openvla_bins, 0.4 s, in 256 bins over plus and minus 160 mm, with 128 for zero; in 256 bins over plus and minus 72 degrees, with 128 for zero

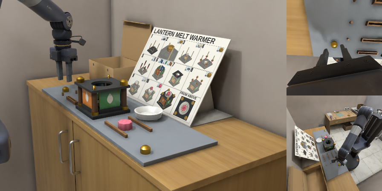R -314 -70 1431, 0 96 29, 80 17 -58, 41. Base. Camera 414, 1 -96 -29

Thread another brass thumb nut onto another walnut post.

127 142 132 128 128 128 96 128 128 128
